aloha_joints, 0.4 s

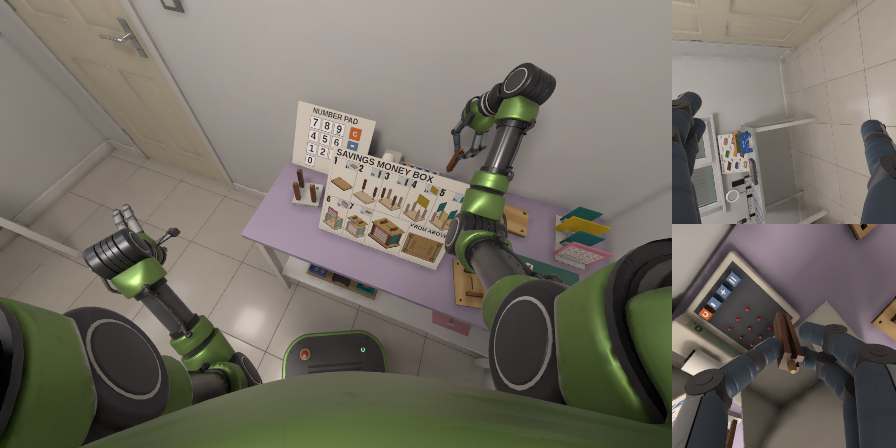R joints 24 39 89 28 -102 144, 639 -421 246, -8 1 -100, -91 -42 7, 11, tips 0 -10 145, 12 21 147, -12 16 148. L joints 36 -7 135 0 -104 -1, 446 487 201, 73 53 -44, -36 -26 -90, 126, tips 0 75 145, 12 -74 147, -12 -74 147. Torso joints 578. Base. Head -4 61. Camera 99 -5 806, 49 -3 -87, -7 -100 0
[0.636, -0.129, 2.363, 0.001, -1.819, -0.010, 1.00, 0.000, 0.075, 0.145, 0.012, -0.074, 0.147, -0.012, -0.074, 0.147, 0.426, 0.685, 1.550, 0.497, -1.779, 2.520, 0.09, 0.000, -0.010, 0.145, 0.012, 0.021, 0.147, -0.012, 0.016, 0.148, 0.578, 0.000, 0.000, 0.000, -0.070, 1.060]

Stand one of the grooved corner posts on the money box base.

[0.635, -0.129, 2.362, 0.000, -1.819, -0.009, 1.00, 0.000, 0.075, 0.145, 0.012, -0.074, 0.147, -0.012, -0.074, 0.147, 0.617, 0.671, 1.413, 0.388, -1.604, 2.601, 0.00, 0.000, -0.005, 0.143, 0.012, 0.021, 0.147, -0.012, 0.008, 0.146, 0.578, 0.000, 0.000, 0.000, -0.070, 1.060]
